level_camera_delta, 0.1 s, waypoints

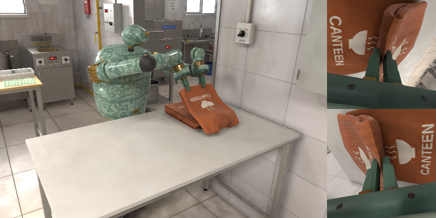R 153 466 1552, 37 87 -33, -48 48 73, 7. L 255 464 1623, 16 87 -47, 48 -49 -73, 8. Base. Camera 652, 1 36 93, 100 -2 0

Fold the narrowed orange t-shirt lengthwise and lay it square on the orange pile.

R491512513496500497499 L490513514496500498499 B500500500
